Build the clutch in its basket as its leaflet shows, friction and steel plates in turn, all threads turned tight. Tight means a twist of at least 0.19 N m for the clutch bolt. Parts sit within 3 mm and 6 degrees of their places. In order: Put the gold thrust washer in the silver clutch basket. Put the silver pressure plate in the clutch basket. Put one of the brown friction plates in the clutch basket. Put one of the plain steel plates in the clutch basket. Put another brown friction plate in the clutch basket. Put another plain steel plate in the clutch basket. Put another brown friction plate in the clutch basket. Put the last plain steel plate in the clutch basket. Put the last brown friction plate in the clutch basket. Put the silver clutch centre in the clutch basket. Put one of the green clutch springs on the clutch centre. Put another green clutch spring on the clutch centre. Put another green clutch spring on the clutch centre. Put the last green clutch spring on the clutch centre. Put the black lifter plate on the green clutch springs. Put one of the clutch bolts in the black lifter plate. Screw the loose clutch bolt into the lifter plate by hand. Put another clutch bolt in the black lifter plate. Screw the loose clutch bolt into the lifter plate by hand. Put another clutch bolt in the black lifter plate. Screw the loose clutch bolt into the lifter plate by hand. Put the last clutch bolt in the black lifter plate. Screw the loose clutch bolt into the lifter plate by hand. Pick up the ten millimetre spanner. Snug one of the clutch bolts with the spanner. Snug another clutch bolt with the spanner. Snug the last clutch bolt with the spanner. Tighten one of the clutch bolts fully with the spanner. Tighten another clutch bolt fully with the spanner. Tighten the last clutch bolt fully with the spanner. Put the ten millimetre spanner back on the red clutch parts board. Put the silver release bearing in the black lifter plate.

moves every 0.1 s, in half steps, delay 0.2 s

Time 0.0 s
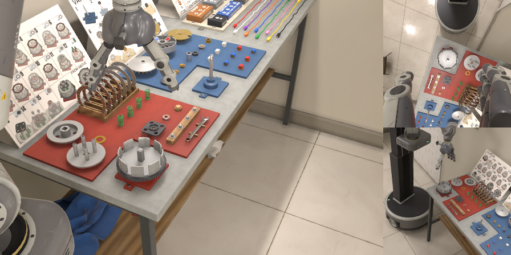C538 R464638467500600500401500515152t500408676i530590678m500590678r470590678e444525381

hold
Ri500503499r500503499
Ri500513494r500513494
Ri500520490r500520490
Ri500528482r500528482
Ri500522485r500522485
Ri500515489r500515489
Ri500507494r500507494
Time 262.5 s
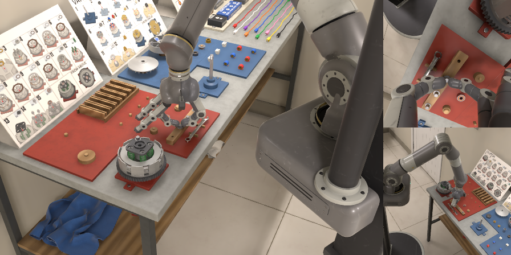C538 R489708516500600500400500496003t500486658i530625657m500512660r470625657e534554494

Rt500503497i500495504m500494496r500495504
Rt500505497i500491507m500492496r500492507
Ri500492507r500492506
R500494500i500492506r500492506
R500482500i500492506m500492496r500492506
R500458500i500492505r500492505
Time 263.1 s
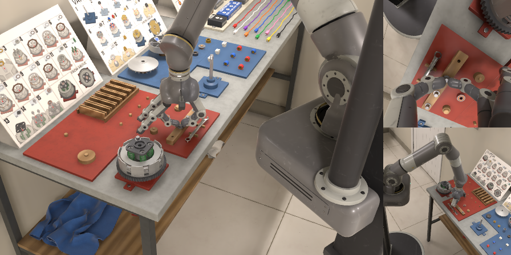C538 R489709516500600501400500496002t500485658i530617663m500511660r470618663e534554494

R502432501t500506497i500492505r500492505
R501418496498496499500i500492505r500492505
R497416490498486499500i500492505r500492505e546456474
R490426483500470500500
R485442472498452499500
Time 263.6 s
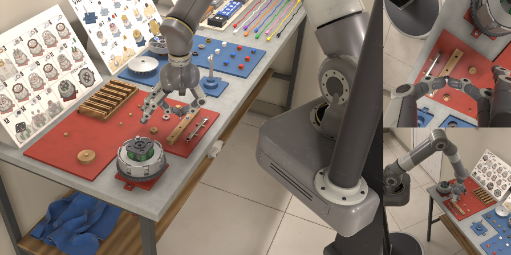C538 R489695515500600500400500494002t500485658i530606671m500511660r470606671e541545489

R480462459498432499500
R474478450498414499500
R472490443500404500500
R471496440500400500500
R471496438498396499500
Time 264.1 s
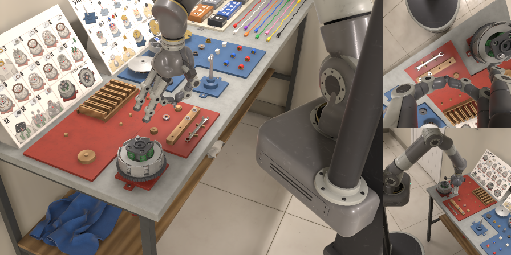C538 R485680506500600500418500443002t500485658i530600675m500511660r470600675e548539484

R470496439498396499500
R470496439500398500500
R470496439500398500500
R471496438499398502500
R471496438499398502500
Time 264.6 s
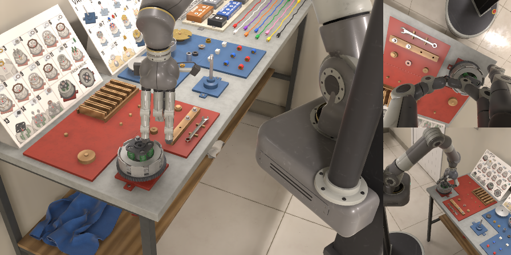C538 R477679489500600500503500400002t500485658i530600675m500511660r470600675e546540485

R471496440500398500500
R471496440500400500500
R475506448498414499500
R482524463498440499500
R488532479499464502500
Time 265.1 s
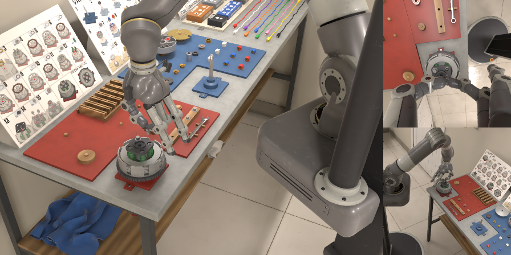C538 R469678472500600501586500449002t500485658i530600675m500511660r470600675e542544488

R496530492
R501520498499498502500
R502508501500500500500
hold
hold
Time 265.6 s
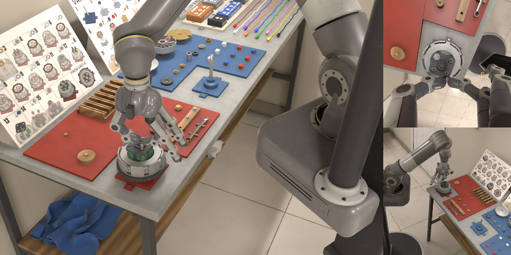C538 R466685466500600500598500478002t500485658i530600675m500511660r470600675e536550490

hold
R500502500
R498508499500498500500
R498510499
R500510500
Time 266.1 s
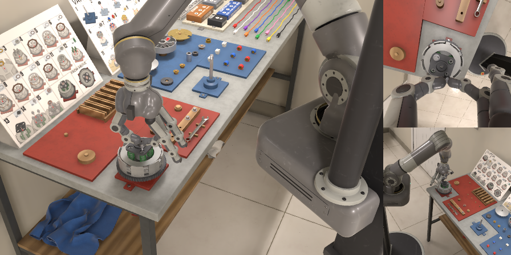C538 R466686466500600500598500478002t500485658i530600675m500511660r470600675e535550490

R500508500
R500508500
R500510500
R501510498
hold
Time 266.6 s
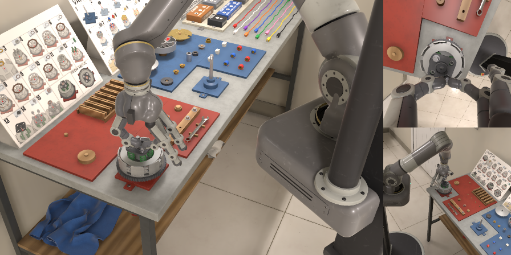C538 R466688466500600500598500479002t500485658i530600675m500511660r470600675e534551491

hold
R500500500502522501500t500507496i500501499m500489494r500501499
R500500500502548501500t500511493i500502499m500483490e497496493
R500500500500572500500t500512493i500501499m500481489r500500499
R500500500499592502500t500512492i500499500m500481488r500498501
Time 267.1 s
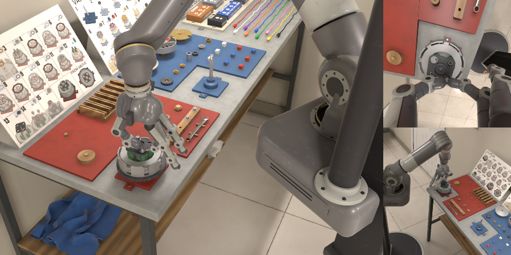C538 R466689466500600501594500467002t500485658i530600675m500511660r470600675e533551490

R498502499500600500500r500496502
R498502499500602500500i500497501r500495502
R500500500500602500500i500496502r500497501
R500500500500602500500
R500500500500602500500
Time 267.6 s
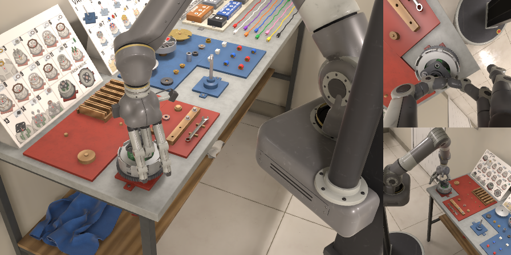C538 R466689466500600501532501405002t500486658i530598675m500511660r470596676e531548485

R500502500500602500500
R500500500500600500500
R500500500499600502500
R500502500499602502500
R500500500500602500500
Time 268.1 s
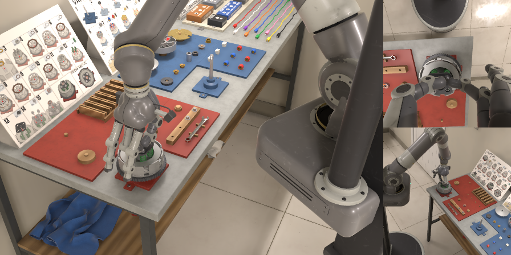C538 R466689466500600501438500421002t500486658i530596676m500511660r470595676e528544476

R500500500500602500500
R500500500500602500500
R502500501500602500500
R502500501500600500500
R500500500499600502500
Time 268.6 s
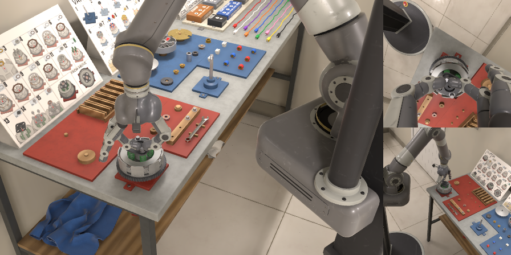C538 R466689466500600501400500510002t500486658i530595676m500511660r470595676e525541466

R500500500499602502500
R501500498500602500500
R501502498500600500500
R501500498500600500500
R501500498500602500500
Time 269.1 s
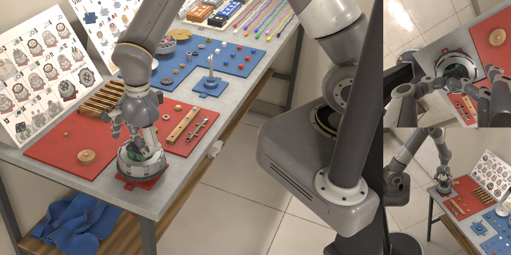C538 R466689467500600500454500589002t500486658i530595676m500511660r470595676e522540457

R500500500500602500500
R500500500500600500500e490500469
R501500498500600500500
R501500498500600500500
R501500498501602498500
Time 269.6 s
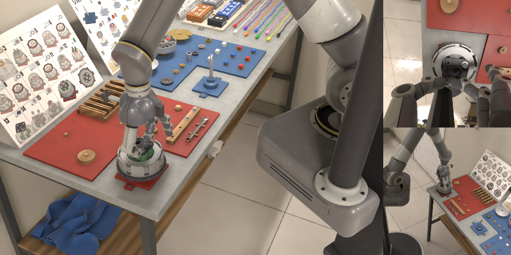C538 R466689467500600500549501587002t500486658i530595676m500511660r470595676e519539448

R501500498501598498500t500509494i500499500m500485491r500499500
R500500500500580500500t500503498m500495497r500499500
R500500500502556501500t500499500i500501500m500501500r500501500
R500500500502530501500t500498500i500501500m500502500r500501500
R500500500500508500500t500496500m500504500
